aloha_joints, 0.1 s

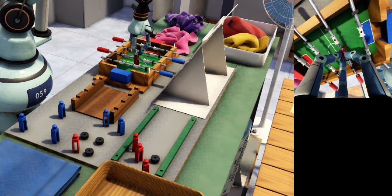R joints -43 23 111 -8 41 -164, 301 315 99, -4 0 -100, -84 -54 3, 8, tips 0 -12 147, 10 6 146, -11 6 147. Torso joints 229. Base. Camera 885 -962 726, -32 79 -52, 91 41 6
[-0.759, 0.405, 1.937, -0.133, 0.710, -2.855, 0.06, 0.000, -0.012, 0.147, 0.010, 0.006, 0.146, -0.011, 0.006, 0.147, 0.229, 0.000, 0.000, 0.000]

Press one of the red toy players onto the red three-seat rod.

[-0.760, 0.399, 1.937, -0.133, 0.715, -2.854, 0.00, 0.000, 0.001, 0.140, -0.006, -0.004, 0.136, 0.007, -0.004, 0.136, 0.229, 0.000, 0.000, 0.000]
